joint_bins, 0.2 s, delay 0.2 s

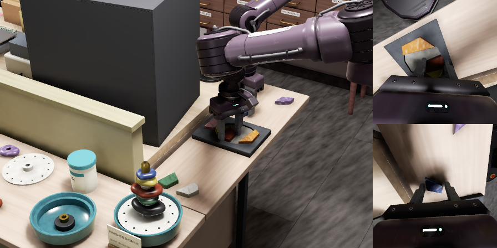R joints 75 28 -107 80 -64 -9 64, 485 -141 19, 0 0 -100, -98 21 0, 51. L joints 73 12 -103 78 -69 -14 125, 452 16 29, 1 0 -100, 50 86 1, 44. Torso joints 770. Base. Camera -179 1319 1007, 43 -72 -55, -86 -50 -1

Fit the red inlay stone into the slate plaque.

128 128 128 128 128 128 128 98 128 128 128 128 128 128 128 138 128 128 128 128
